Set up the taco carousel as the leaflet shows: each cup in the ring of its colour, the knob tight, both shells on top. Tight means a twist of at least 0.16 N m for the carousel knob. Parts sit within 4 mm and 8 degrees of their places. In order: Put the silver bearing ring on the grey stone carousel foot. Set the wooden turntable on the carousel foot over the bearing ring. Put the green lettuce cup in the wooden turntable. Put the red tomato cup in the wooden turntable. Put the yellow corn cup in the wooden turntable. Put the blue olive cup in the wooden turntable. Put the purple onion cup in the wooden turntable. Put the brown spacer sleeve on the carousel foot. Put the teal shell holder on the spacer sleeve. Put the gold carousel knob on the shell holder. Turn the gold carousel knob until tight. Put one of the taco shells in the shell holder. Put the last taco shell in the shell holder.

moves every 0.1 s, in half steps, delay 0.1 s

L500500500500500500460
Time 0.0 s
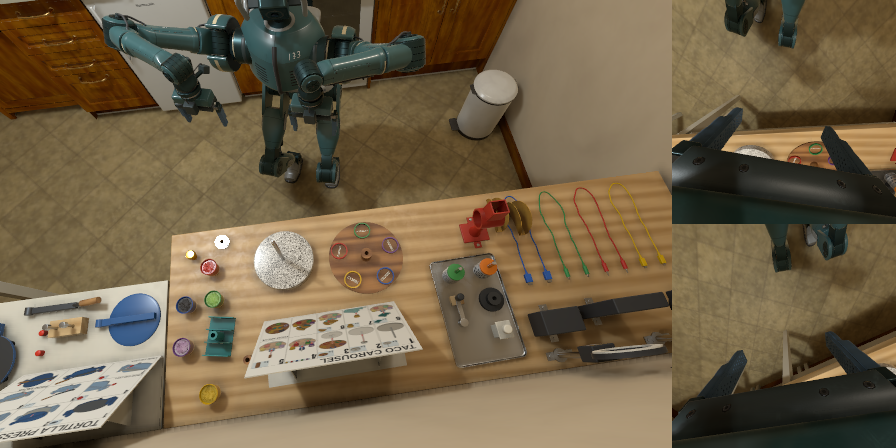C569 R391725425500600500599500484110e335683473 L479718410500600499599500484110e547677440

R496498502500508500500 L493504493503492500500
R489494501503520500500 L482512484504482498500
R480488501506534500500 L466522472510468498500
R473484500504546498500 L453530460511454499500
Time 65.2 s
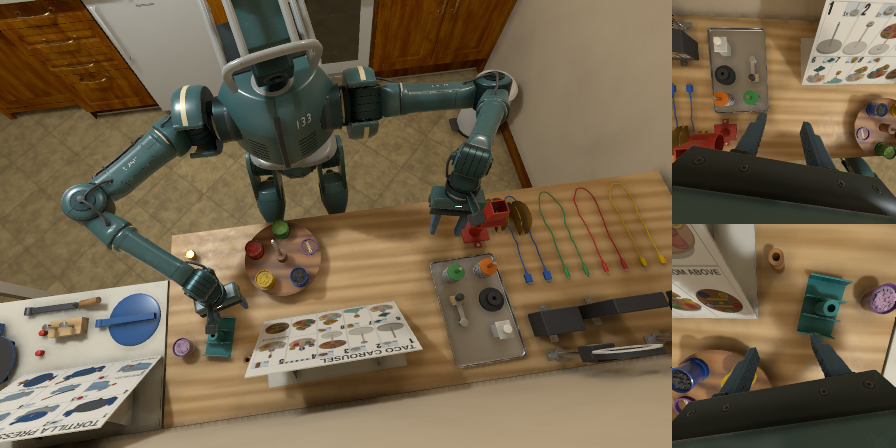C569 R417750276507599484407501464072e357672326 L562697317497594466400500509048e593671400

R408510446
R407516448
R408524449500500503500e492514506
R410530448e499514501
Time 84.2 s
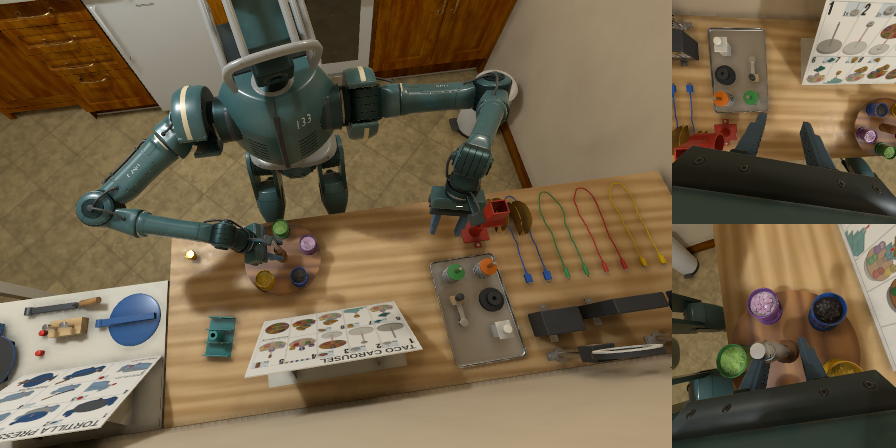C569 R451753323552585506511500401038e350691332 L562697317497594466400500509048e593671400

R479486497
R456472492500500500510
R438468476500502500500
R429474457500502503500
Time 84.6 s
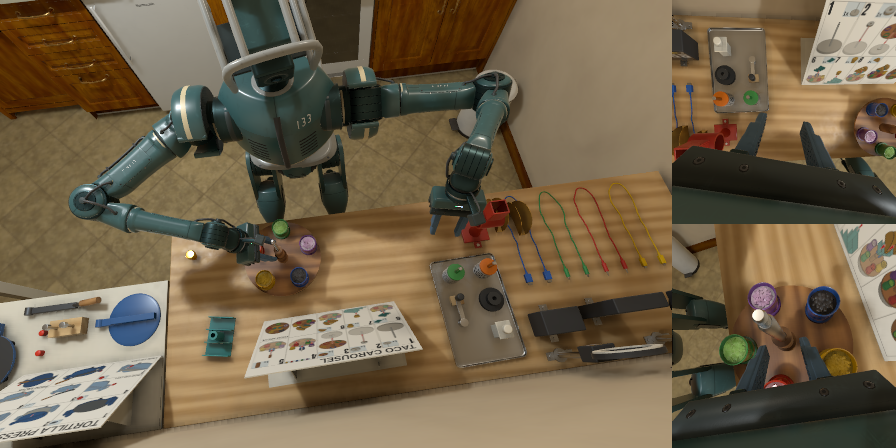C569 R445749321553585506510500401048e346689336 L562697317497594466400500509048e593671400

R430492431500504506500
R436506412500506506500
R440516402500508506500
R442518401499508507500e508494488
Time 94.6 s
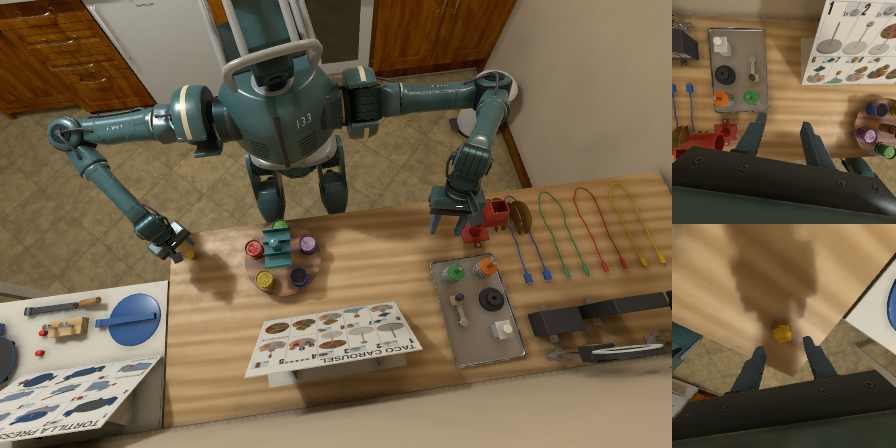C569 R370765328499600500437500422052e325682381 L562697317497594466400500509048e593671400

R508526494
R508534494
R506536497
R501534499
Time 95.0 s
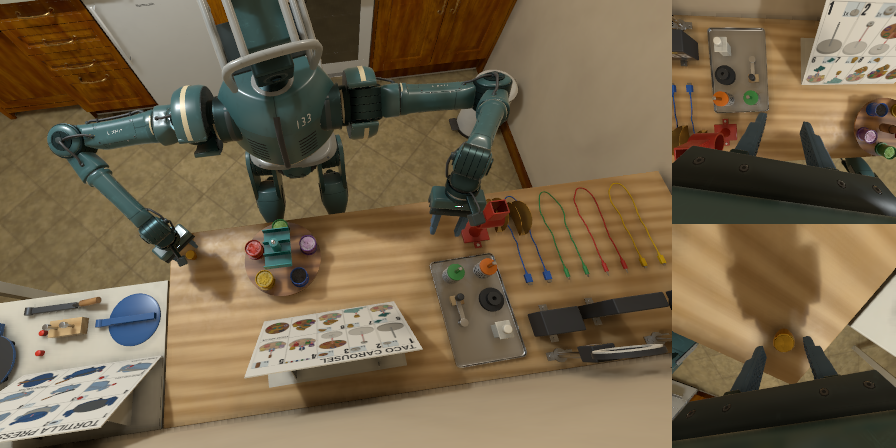C569 R371771326499600500437500422052e326683377 L562697317497594466400500509048e593671400

R500526500
R500514500
hold
hold
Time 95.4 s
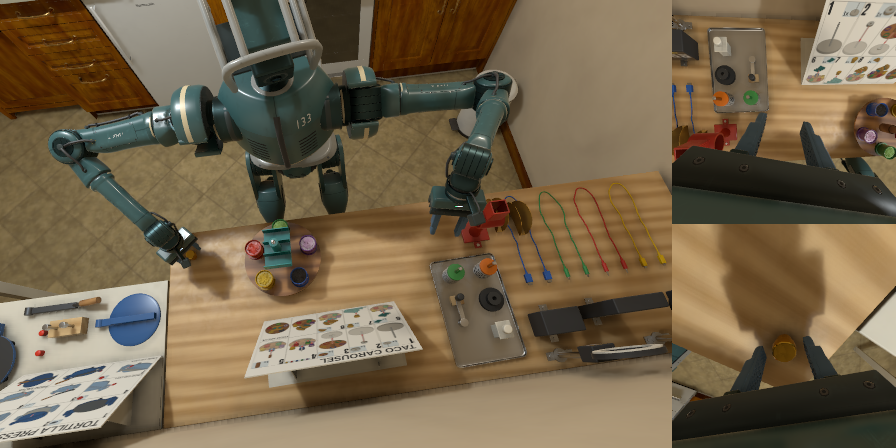C569 R371775326499600500437500422052e326684374 L562697317497594466400500509048e593671400

R500500500500500500471
hold
R500502500
hold
hold
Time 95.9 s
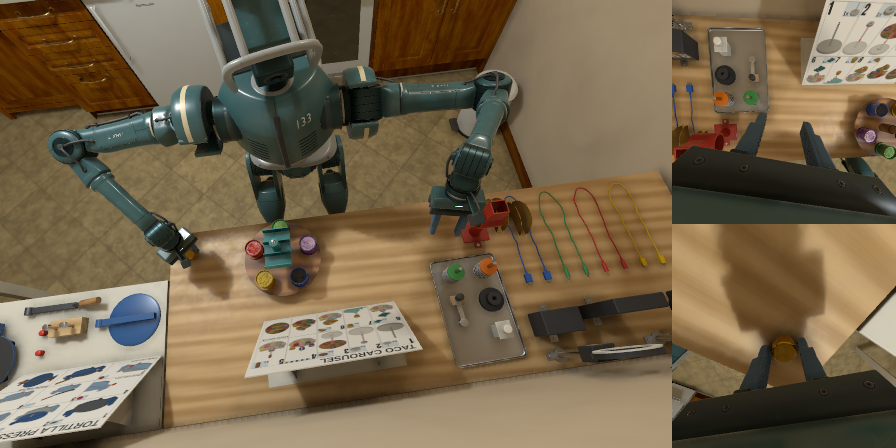C569 R371775326499600500437500422033e326684374 L562697317497594466400500509048e593671400

hold
hold
hold
R501476499
R507450498500498500500
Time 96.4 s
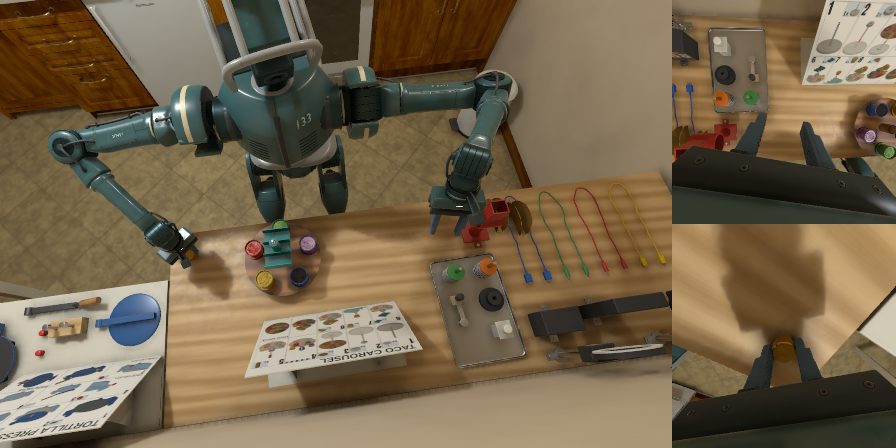C569 R371775327499600500437500422031e326684374 L562697317497594466400500509048e593671400

R532432497500494500500
R559428497500488500500
R579430496500482500500
R588434496501480499500
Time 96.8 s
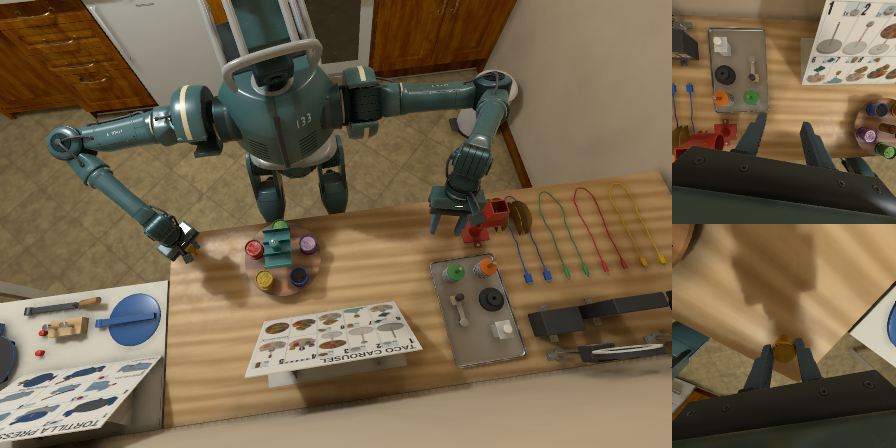C569 R380761326499600500442499418031e326683374 L562697317497594466400500509048e593671400

R592436494501480499500
R592436494500482500500e530492411
R593436496500482500500
R592436497501480499500
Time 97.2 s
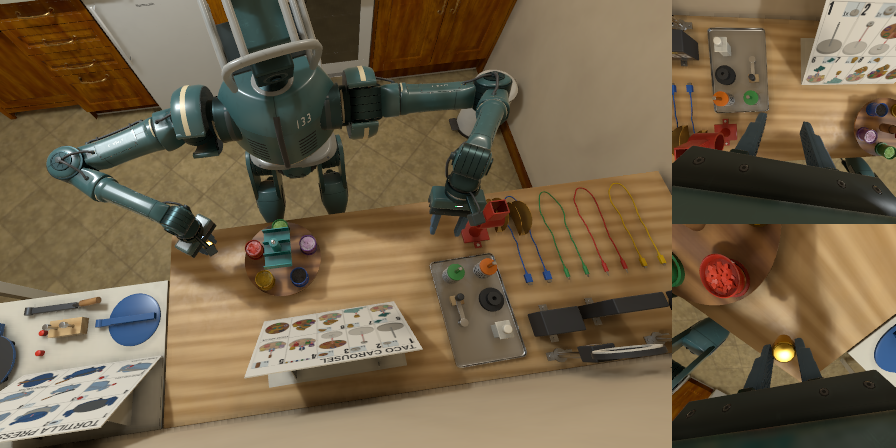C569 R399747325499600500455500411031e331683358 L562696317497594466400501509048e593671400

R590438496501480499500
R592436494500480500500
R592436494500480500500e572466414
R592436497501480499500e580460424
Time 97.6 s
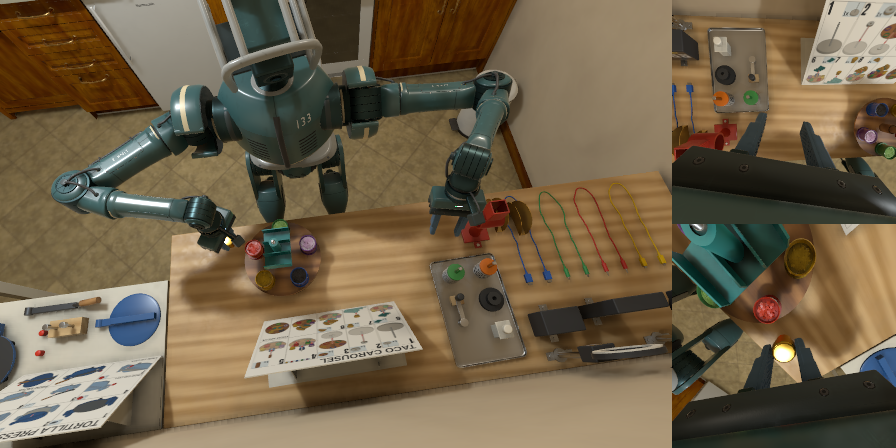C569 R419733325499600500469500405031e343679338 L562697317497594466400501509048e593671400

R588438496500482497500e582462437
R582442496499484499500e578464447
R562458497500486500500
R542472498500490500500
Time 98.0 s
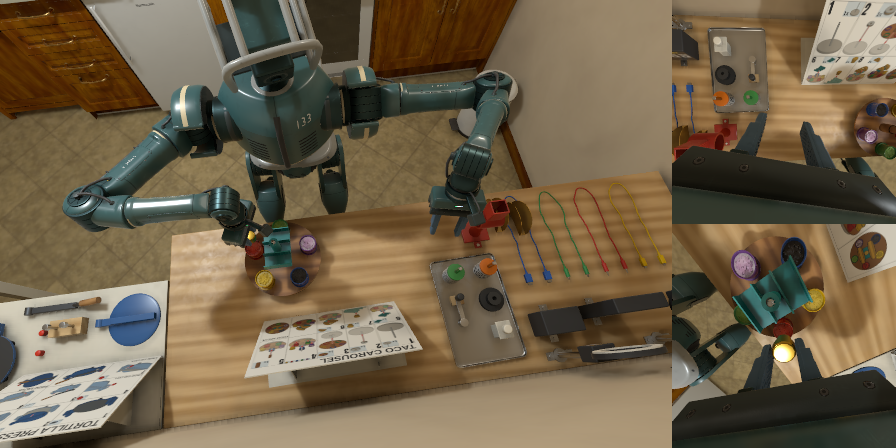C569 R437720324499600500481500402031e361671324 L562697317497594466400501509048e593671400

R520486499
hold
hold
hold
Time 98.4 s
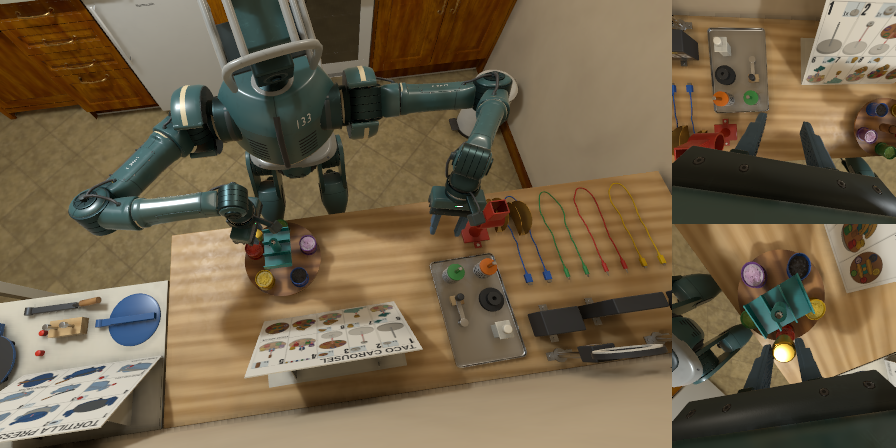C569 R441718324499600500484500401031e367668321 L562697317497594466400500509048e593671400

hold
R521504495
R543508491
R545514492
R532518494
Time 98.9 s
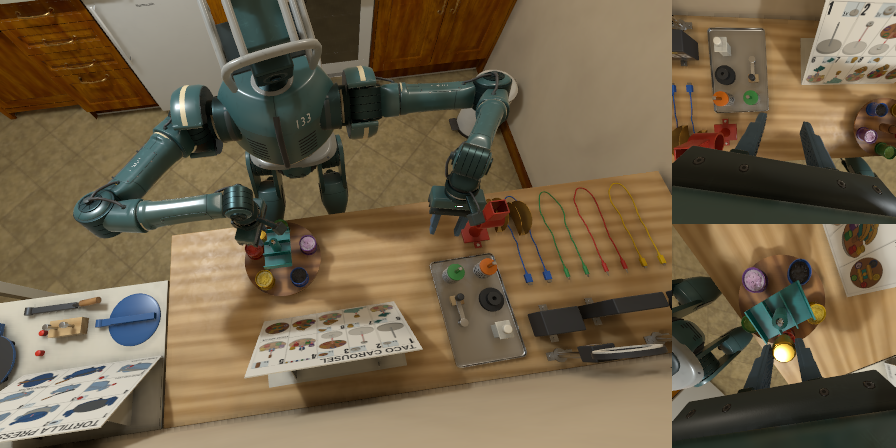C569 R445719323499600500484500401031e371669318 L562696317497594466400501509048e593671400

R517522496
R506522500
R503524500
hold
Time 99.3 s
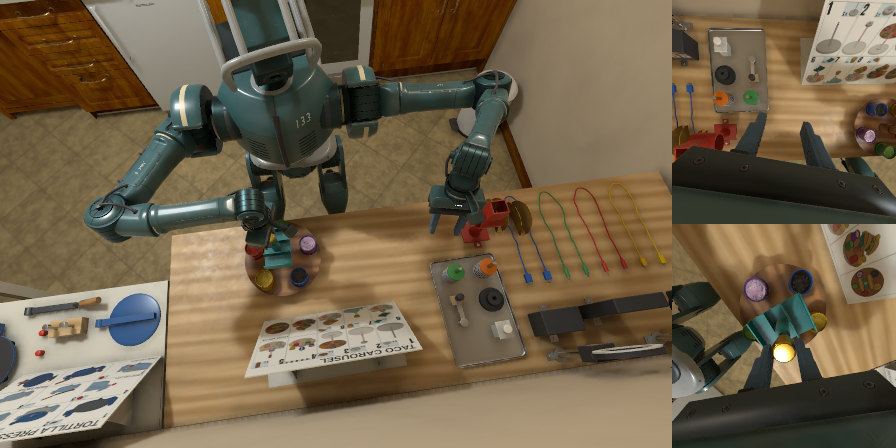C569 R449721322499600499484499401031e375669317 L561696317497594465400501509048e593671400

hold
hold
R504510501
R504502501
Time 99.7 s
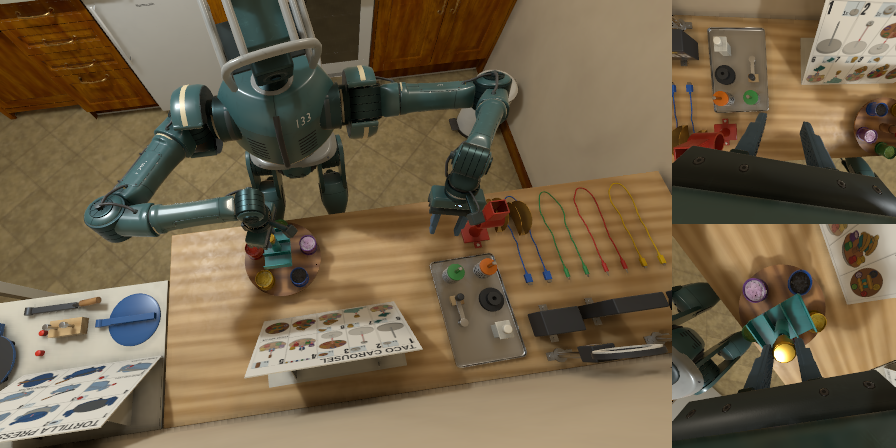C569 R449721322499600499484499401031e375670317 L562697317497594466400501509048e593671400

R501502501
R497506500
R496510499
R497514500500500500500
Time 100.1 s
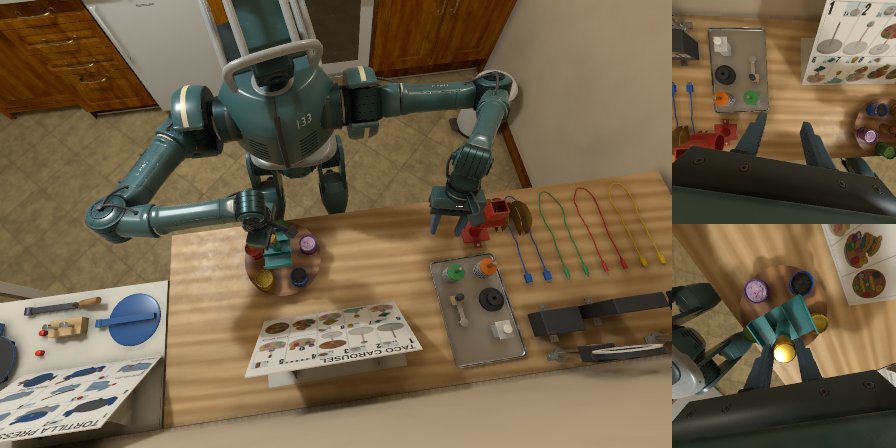C569 R450722322500600500484500401031e375670317 L562697317497594466400500509048e593671400

R497512500
hold
hold
R494506497500500503521
hold
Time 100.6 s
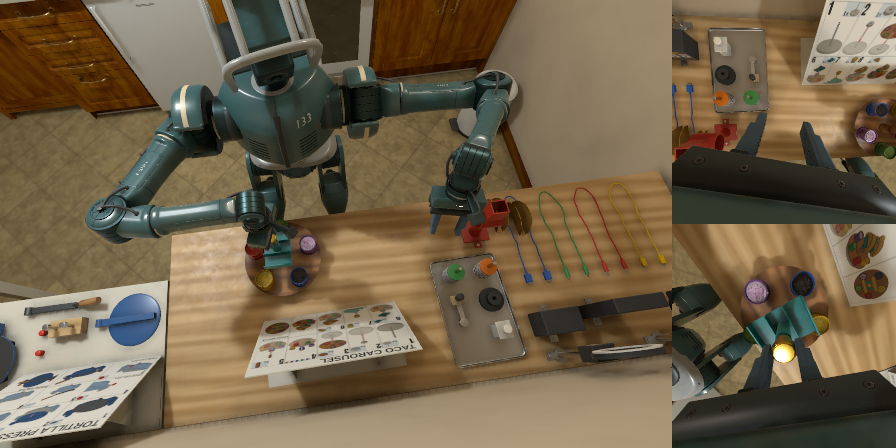C569 R450723322500600500484500401031e375671317 L562697317497594466400500509048e593671400

hold
R500502500500500500500
hold
hold
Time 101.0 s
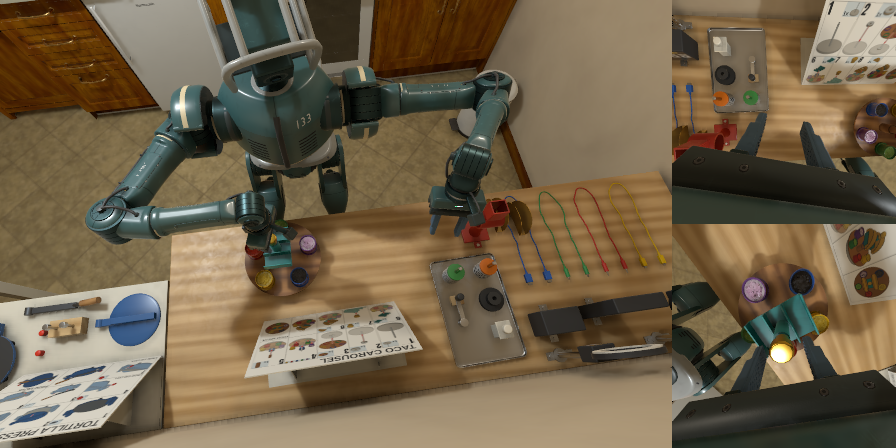C569 R449724322500600500484500401052e375671317 L562697317497594466400500509048e593671400

hold
hold
R501496501
R501494501500500500473
hold
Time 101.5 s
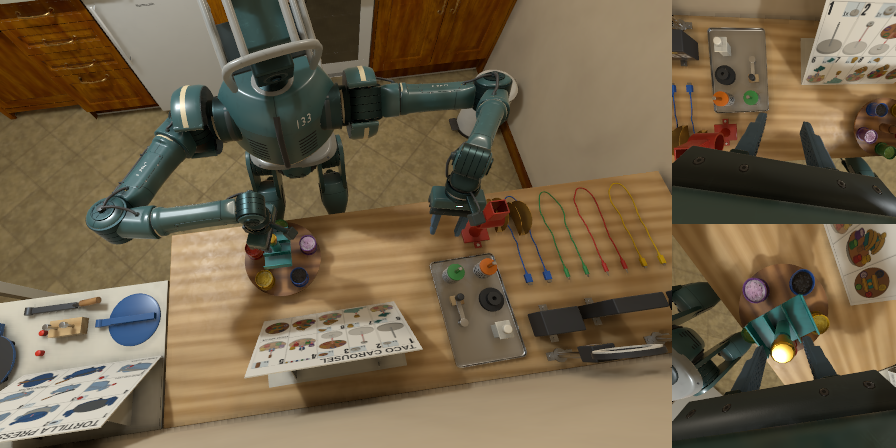C569 R449723322500600500484500401052e375671317 L562697317497594466400500509048e593671400

hold
hold
hold
hold
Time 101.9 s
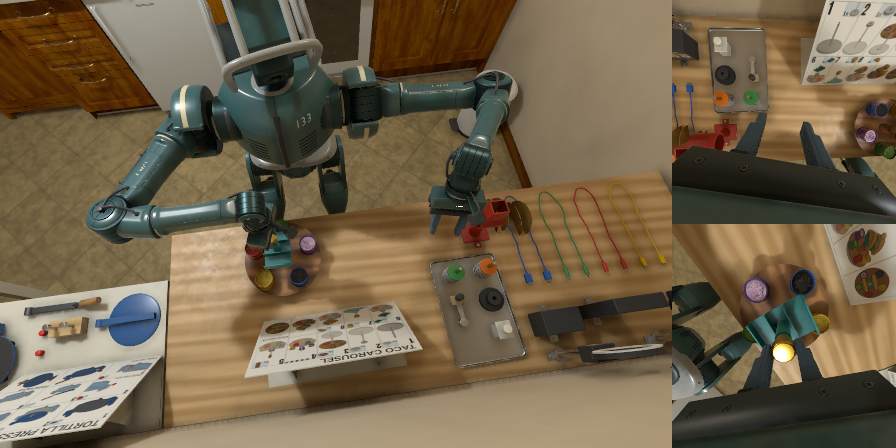C569 R449723322500600501485500401031e375671317 L562697317497594466400500509048e593671400

R501500499500508500500
R501500499500542500493
R500500497500578500504e500486503
R500500497500598500500
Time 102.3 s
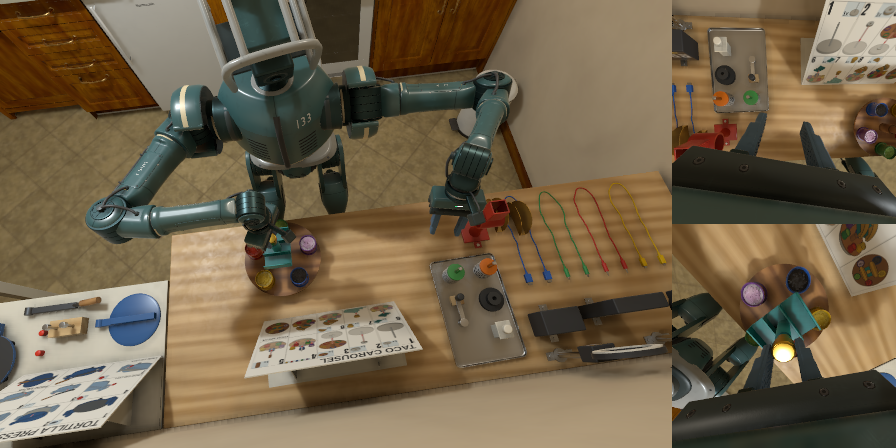C569 R449723322500600501465501406031e375671317 L562696317497594466400500509048e593671400

R500500497500604500500
R500500497499604501500
R500500497499602501500
R498500496499602501500e500482503
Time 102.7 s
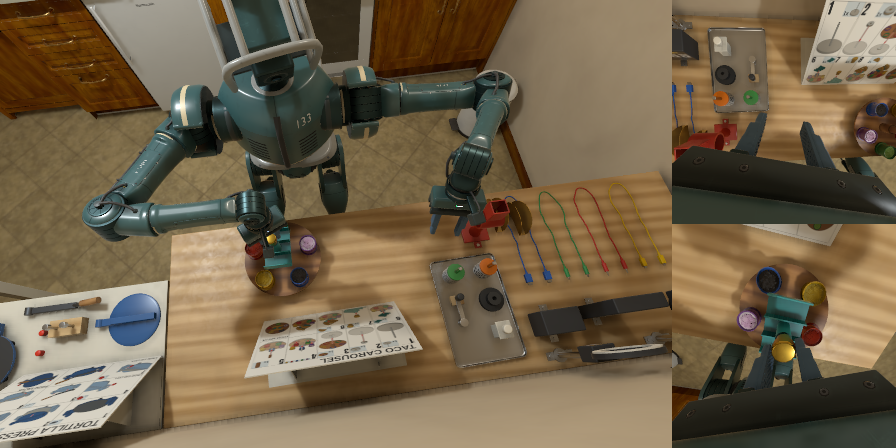C569 R450723323500600501411500455031e375668317 L562697317497594466400500509048e593671400

R498500496499604501500
R498500496499604501500
R497500494499602501500
R497500494500602503500e502480504
